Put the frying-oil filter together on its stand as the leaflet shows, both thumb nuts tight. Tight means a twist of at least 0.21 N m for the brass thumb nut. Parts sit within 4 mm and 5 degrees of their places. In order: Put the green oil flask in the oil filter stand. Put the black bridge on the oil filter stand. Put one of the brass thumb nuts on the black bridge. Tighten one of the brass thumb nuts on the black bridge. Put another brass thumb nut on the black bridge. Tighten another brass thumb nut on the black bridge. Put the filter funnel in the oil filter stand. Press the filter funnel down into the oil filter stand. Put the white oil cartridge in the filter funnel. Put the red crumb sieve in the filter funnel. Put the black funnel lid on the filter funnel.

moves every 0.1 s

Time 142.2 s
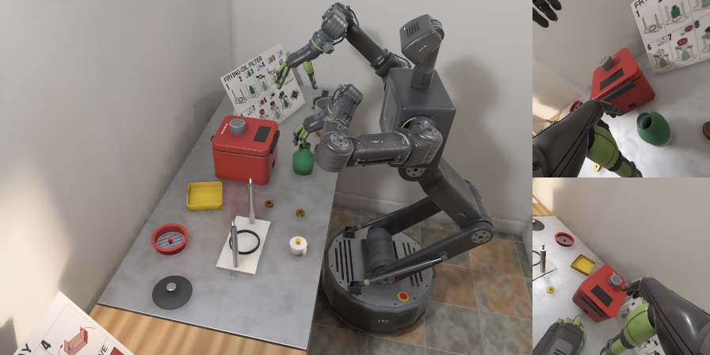C540 R526671572500600500400500504096t515488623i521606624m504606625r487607622l472604602e564642644 L541723562500600500600500495096t515512623i523395624m505394625r488451602l476439605e547676487

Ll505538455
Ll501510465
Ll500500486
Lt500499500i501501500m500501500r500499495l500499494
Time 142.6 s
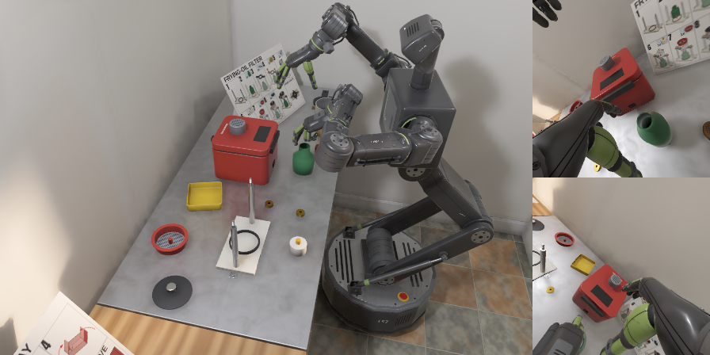C540 R526671572500600500400500504096t515488623i521606624m504606625r487607622l472604602e564642644 L541723562500600500600500495096t515512623i523395624m506394625r490461570l478462562e547676487

L501499502500503500500t500488501i500515501m500512500
L499499505500507500500i500515501
L497499509500510500500t500486501i500513500m500512500
L495500512500514500500t500488500i500504500m500512500
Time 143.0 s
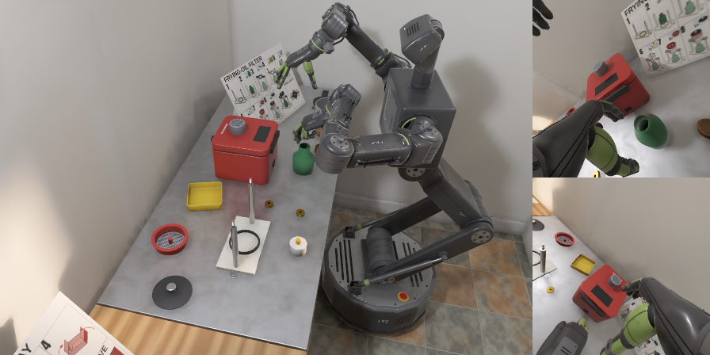C540 R526671572500600500400500504096t515488623i521606624m504606625r487607622l472604602e564642644 L540723565500600500599500483073t515498624i523411625m506408625r490460566l479461560e548677487

L495500514499517501500t500494500i500505500m500505500
L494500514500518501500t500495500i500504500m500505500
L495500514500517500500t500496500i500502500
L495500513500515500500t500486499i500505500m500506499r500500498l500499498
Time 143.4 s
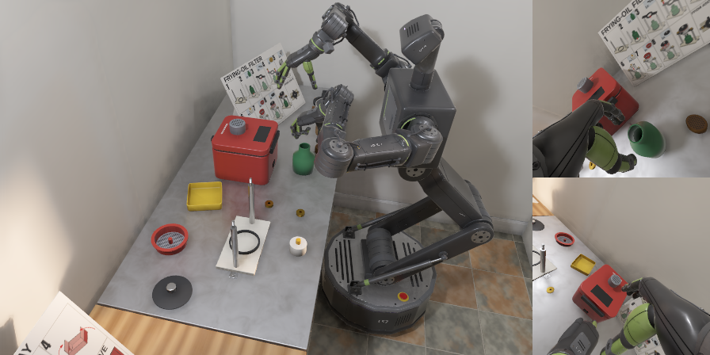C540 R526671572500600500400500504096t515488623i521606624m504606625r487607622l472604602e564642644 L537723571500600499591500459060t515490624i523415625m506414625r490460566l479461560e548680485

L496500511500513500500t500496500i500503500m500502500r500500499l500499500
L498499508501510500500t500503500i501500500r500500501
L499499504501505500500i500498500r500500501
hold
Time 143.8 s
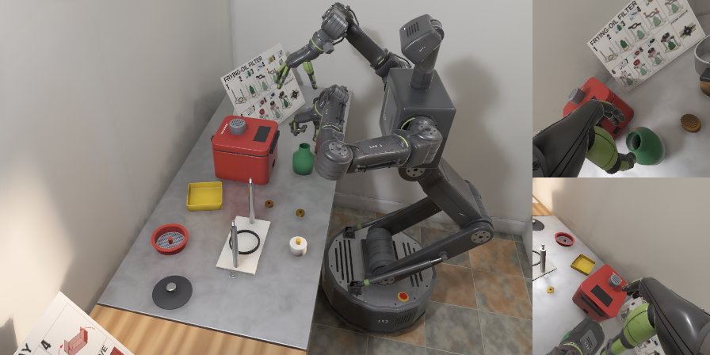C540 R526671572500600500400500504096t515488623i521606624m504606625r487607622l472604602e564642644 L535723574500600500585500448058t515489624i524416625m506416625r490460566l478460560e548681485

hold
L501500501
L501507501e500501499
L502516500
L502522499
